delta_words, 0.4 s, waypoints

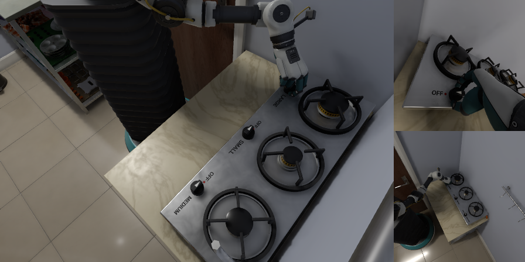R 241 588 519, 0 100 0, 41 0 -91, 30, tips 16 24 125, 24 70 126, 6 68 126, -10 43 56, -22 42 51. Base. Camera 683, -8 84 53, 100 9 0

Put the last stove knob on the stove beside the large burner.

R up 19 near 1 tipaway 0 open 17t499491500i500508500m500510500r500498506l500499503 B500500500
